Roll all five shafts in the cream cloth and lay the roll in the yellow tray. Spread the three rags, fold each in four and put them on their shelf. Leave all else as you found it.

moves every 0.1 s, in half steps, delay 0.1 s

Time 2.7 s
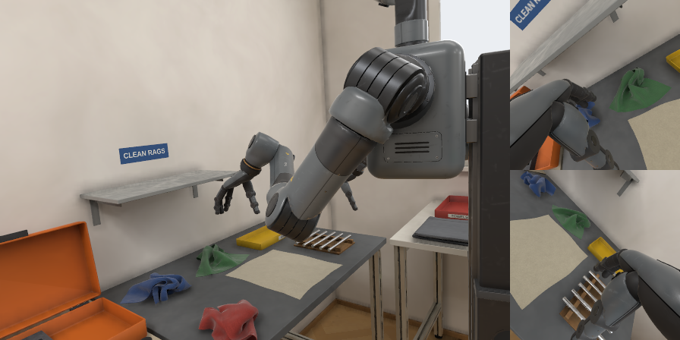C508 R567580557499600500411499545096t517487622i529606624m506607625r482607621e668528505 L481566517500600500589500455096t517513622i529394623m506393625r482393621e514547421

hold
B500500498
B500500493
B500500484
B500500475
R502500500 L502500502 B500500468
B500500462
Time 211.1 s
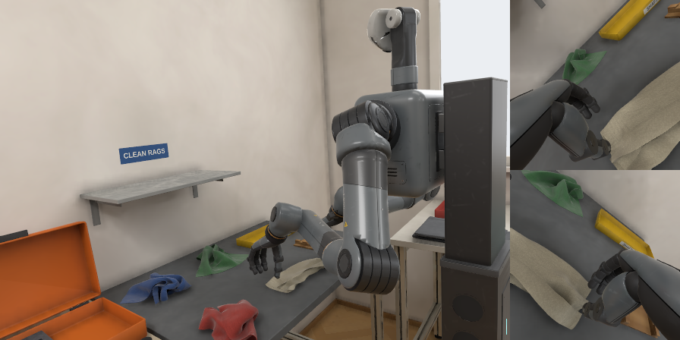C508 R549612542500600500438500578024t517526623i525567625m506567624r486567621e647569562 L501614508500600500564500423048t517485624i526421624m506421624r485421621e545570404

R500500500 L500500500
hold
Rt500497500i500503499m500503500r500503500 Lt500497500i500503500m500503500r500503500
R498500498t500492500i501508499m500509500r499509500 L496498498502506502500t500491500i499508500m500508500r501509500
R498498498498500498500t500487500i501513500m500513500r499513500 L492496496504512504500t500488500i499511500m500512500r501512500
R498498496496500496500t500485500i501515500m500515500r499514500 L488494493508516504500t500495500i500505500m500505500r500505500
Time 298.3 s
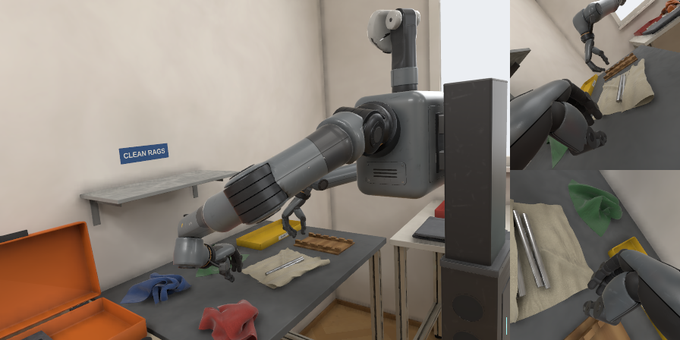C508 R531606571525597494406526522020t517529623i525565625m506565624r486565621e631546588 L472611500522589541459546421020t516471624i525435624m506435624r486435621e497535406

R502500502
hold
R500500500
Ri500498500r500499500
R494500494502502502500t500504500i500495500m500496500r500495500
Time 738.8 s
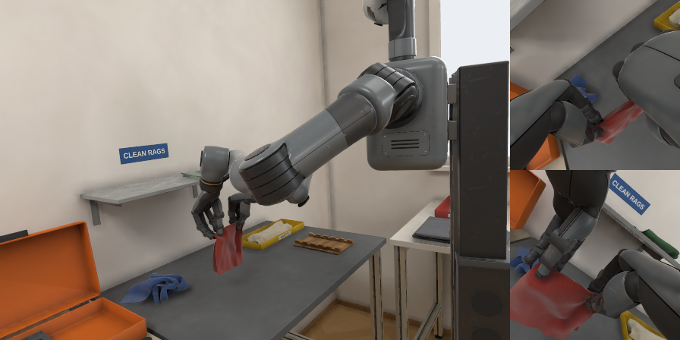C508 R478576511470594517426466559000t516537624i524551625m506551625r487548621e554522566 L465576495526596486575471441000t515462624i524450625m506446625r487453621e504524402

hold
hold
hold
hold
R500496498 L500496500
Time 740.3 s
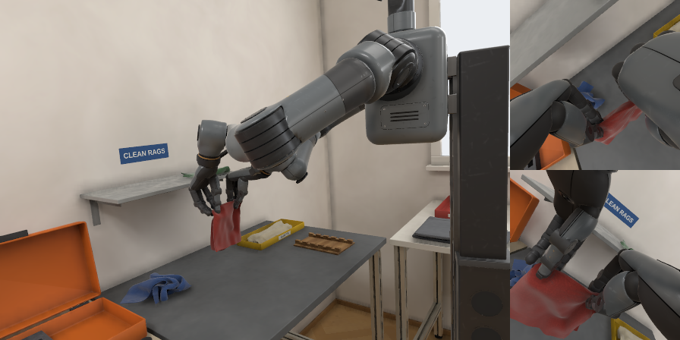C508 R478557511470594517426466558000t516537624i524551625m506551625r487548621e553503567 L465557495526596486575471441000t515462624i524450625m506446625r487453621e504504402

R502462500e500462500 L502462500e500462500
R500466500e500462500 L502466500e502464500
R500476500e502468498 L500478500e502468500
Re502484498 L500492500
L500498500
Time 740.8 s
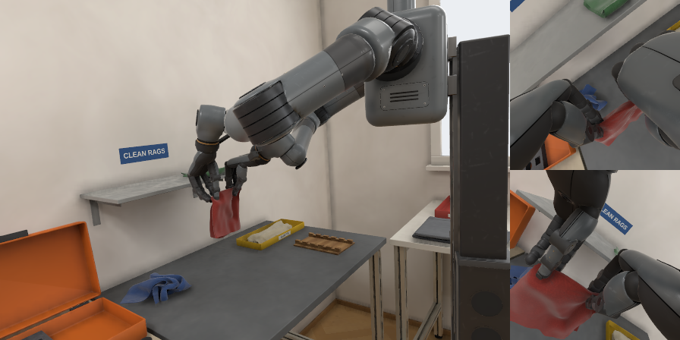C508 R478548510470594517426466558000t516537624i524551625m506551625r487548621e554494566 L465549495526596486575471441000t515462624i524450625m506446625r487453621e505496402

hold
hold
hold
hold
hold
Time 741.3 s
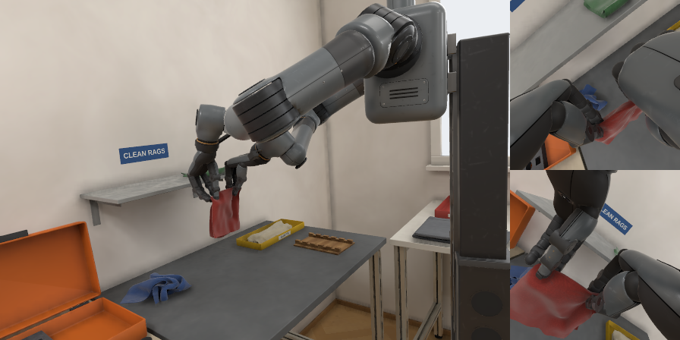C508 R478549511470594517426466558000t516537624i524551625m506551625r487548621e554495566 L465549495526596486575471441000t515462624i524450625m506446625r487453621e504496402

hold
hold
hold
hold
hold
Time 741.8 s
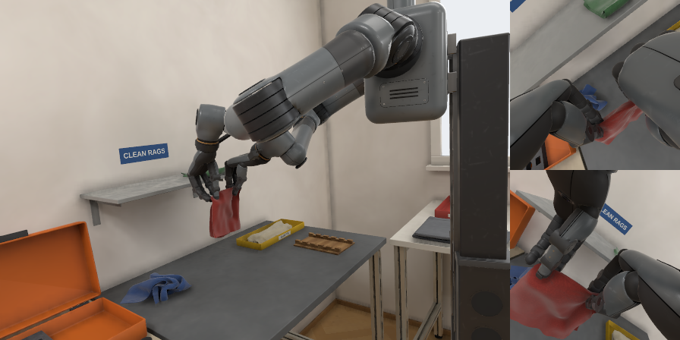C508 R478549511470594517426466558000t516537624i524551625m506551625r487548621e554495566 L465549495526596486575471441000t515462624i524450625m506446625r487453621e504496402

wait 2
R496482504502500504500 L496482502502500504500
R492464506506500506500 L494464506506500508500
R490448508508500508500 L492448508510500510500
R490438508509500512500e490472506 L490438508509500512500
R488432509511500512500e488468505 L488432509509500512500
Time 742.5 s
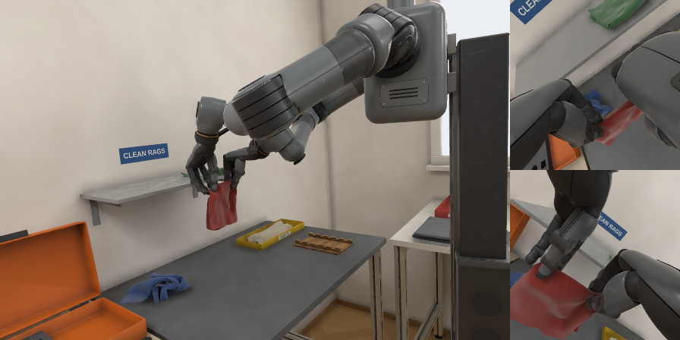C508 R476540512465591521428460557000t516537624i524551625m506551625r487548621e552490567 L463540496520598491577479439000t515462624i524450625m506446625r487453621e504493400

R486434509511500512500e490472506 L488434509511500512500
R486436509509500512500e490472504 L486434509511500514500
R486434511509502512500e492470506 L486434511511502514500
R483436513509502512500e492472504 L485434513509502512500
R481436515509500512500e494472506 L483438513509500512500
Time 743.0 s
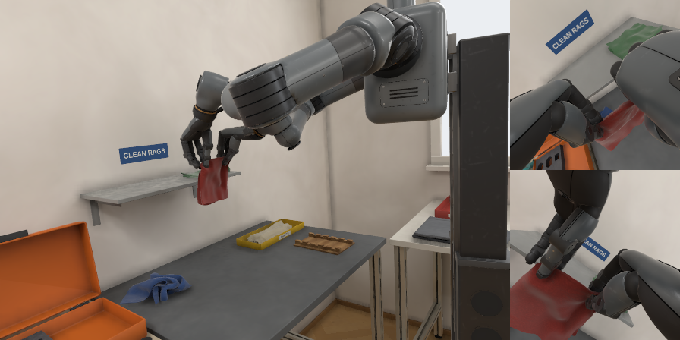C508 R472522515455584530434446553000t515537624i524551625m506551625r487548621e550483569 L459522499507600501578495437000t515462624i524450625m506446625r487453621e503489399

R477438517510500510500e496470508 L479440517509500512500
R477442519510500510500e496468508 L475440521509500512500
R473444523508500510500 L471442523510500510500
R469448527508500510500 L469450527510500510500
R461460532508500508500 L461464532508500510500
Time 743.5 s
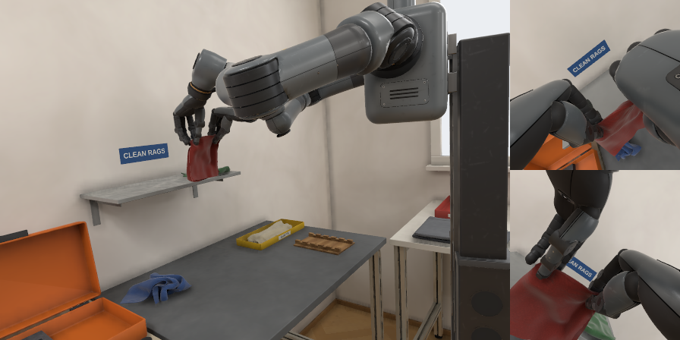C508 R465505521447577536440436548000t515537624i524551625m506551625r487548621e549475571 L452506505496599510578509438000t515462624i524450625m506446625r487453621e500486402

R454474538506500508500 L452478536508500508500
R450488542506500506500e502484506 L450490542506500506500
R448498544504500506500e500484504 L448498544504500506500
R448500546504500506500 L446498544504500506500
R448498544504498506500 L448500542506498506500
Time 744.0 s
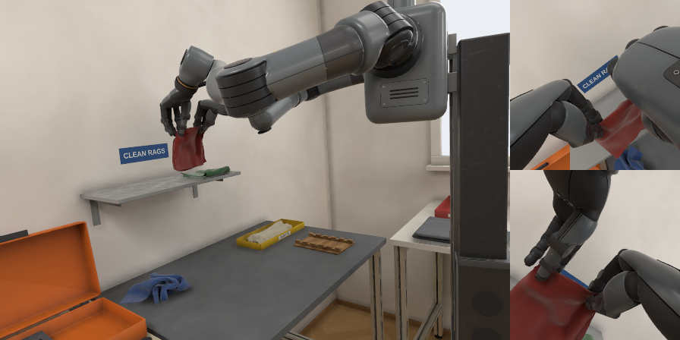C508 R451501531442571540445430545000t515537624i524551625m506551625r487548621e549471572 L438501516490598515577517438000t515462624i524450625m506446625r487453621e495485415

R448498544504498504500 L450500542506498506500
R450500544504500504500e496498494 L448498542504500506500
R450500542504500506500e492496490 L448498542504500506500
R448500542504500506500e493498488 L448500542506500506500
R448500542504500506500e489502484 L446502542506500506500
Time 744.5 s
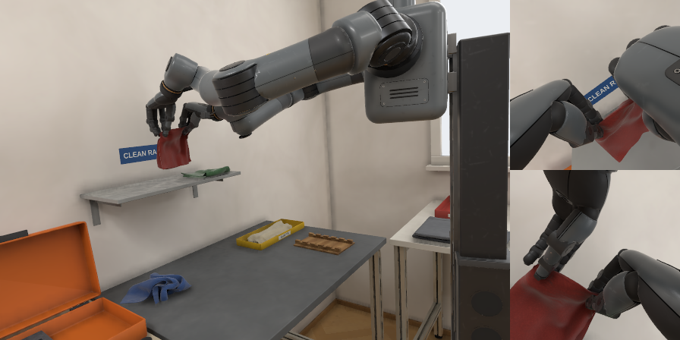C508 R437500543439567543448426542000t515537624i524551625m506551625r487548621e547471569 L424501528485597518576523439000t515462624i524450625m506446625r487453621e493483429

R448500542504498506500e489502484 L446502542506500506500
R450502542504498506500 L448504542506500506500
R450504544504500506500 L448504542506500506500
R450508542506500506500 L448506542506498506500
R452508540506500506500 L450508540506498506500
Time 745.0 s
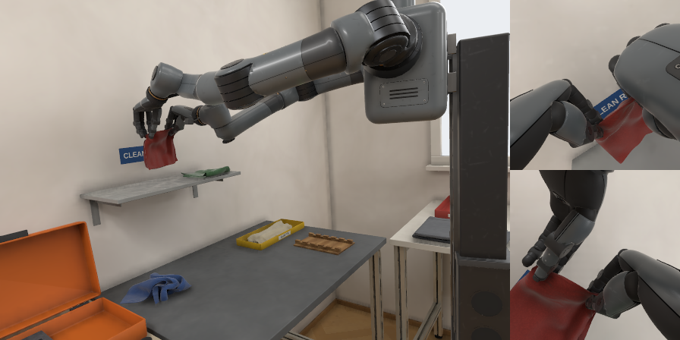C508 R422501555436562545452421539000t515537624i524551625m506552625r487548621e544473563 L409501540480595523574530440000t515462624i524450625m506446625r487453621e494478448

R461506532504500506500 L459508532504500506500
R473504523502500504500 L471504523504500506500
R488502511502498502500 L486502509
L496500500
hold
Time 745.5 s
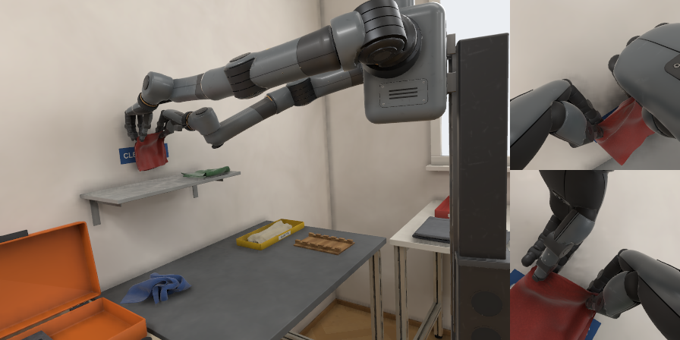C508 R414502562434558547454419536000t515537624i524551625m506552625r487548621e542476557 L401503546477594526573534441000t515462624i524450625m506446625r487453621e498473461

hold
R500500500
hold
L500500502
L500500502
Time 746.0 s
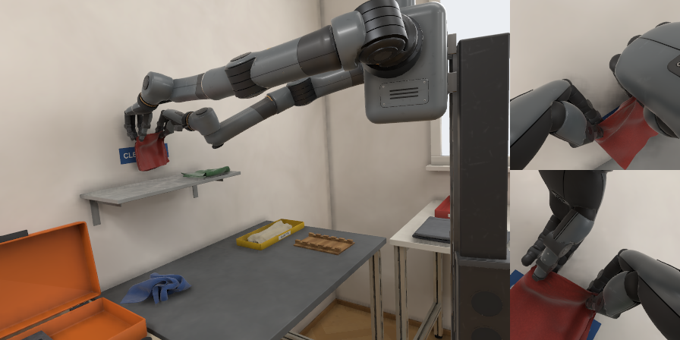C508 R414502562433558547454419536000t515537624i524551625m506552625r487548621e542476557 L400503546476594526573534441000t515462624i524450625m506446625r487453621e498473461

hold
hold
hold
hold
hold
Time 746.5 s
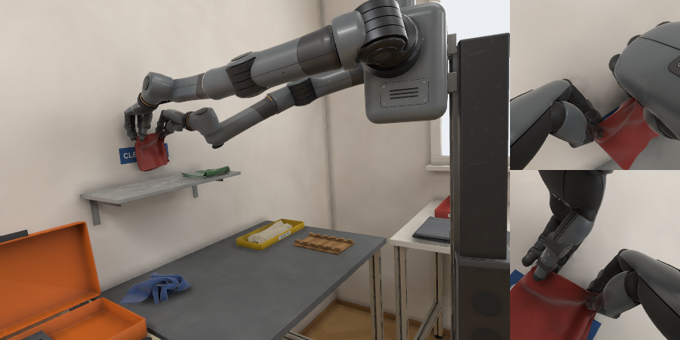C508 R414502562433558547454419536000t515537624i524551625m506552625r487548621e541476557 L401503546476594526573535441000t515462624i524450625m506446625r487453621e498473461

hold
R502512496 L504512496
R506526492500500502500 L508526492
R510532490502500502500e502510498 L512532489500500502500
R512530489 L515530487
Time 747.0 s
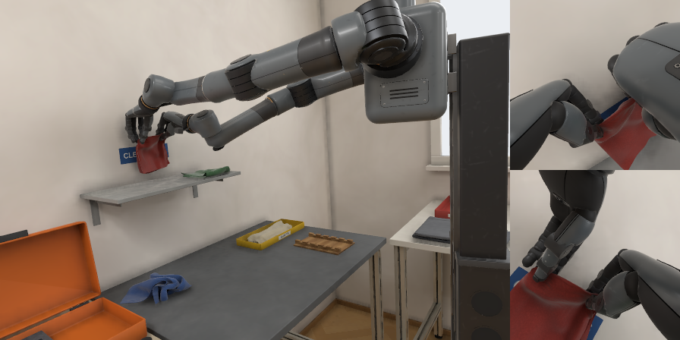C508 R415507561433557547455418536000t515537624i524551625m506552625r487548621e542478556 L402507545476594525573535441000t515462624i524450625m506446625r487453621e497477457

R517526485 L519528483502500500500
R521526481500500502500 L521522481502500500500
R523520483502502502500 L525520481502500502500e494528450
R525520481 L527518481
R525518479502500500500 L527518479
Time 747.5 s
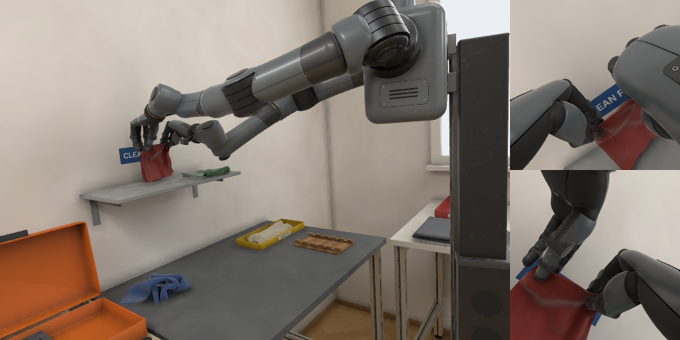C508 R420513557433556548456417536000t515537624i524551625m506552625r487548621e543481558 L407513541474593526573536442000t515462624i524450625m506446625r487453621e496486444

R525518481 L525518479502500500500
R523520481500500502500 L523520481502500502500
R523522481502500502500 L525520481
R523522481e504504502 L523522481
R523522483502500502500 L523524483502500500500
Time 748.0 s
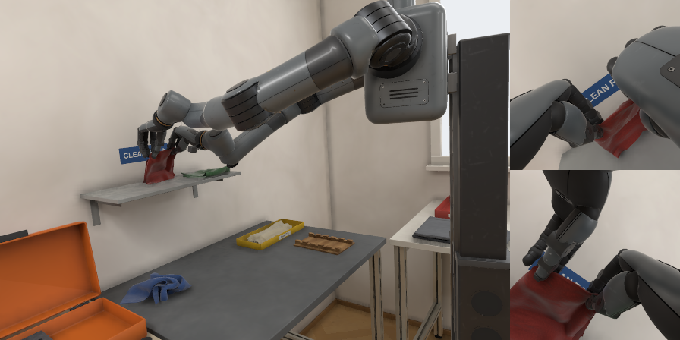C508 R426518551432555549457416534000t515537624i524551625m506552625r487548621e545483560 L414519535473592527572538442000t515462624i524450625m506446625r487453621e497493434

R521522483 L523524483
R521526483 L521526483502500502500
R521526485 L519524483
R519526485502500502500 L519526483
R519526483 L521526485
